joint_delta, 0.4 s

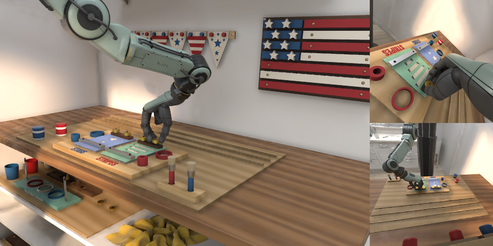R joints -3 37 38 34 -94 -124, 588 136 70, 0 5 -100, -55 84 4, 18, tips 20 38 148, 31 75 149, 8 75 150, -13 51 68. Torso joints 811. Base. Camera 192 -825 380, 45 86 -24, 89 -45 2

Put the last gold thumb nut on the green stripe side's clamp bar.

R522370724545582783484t500513496i499494499m499492497r500500500 B500500500
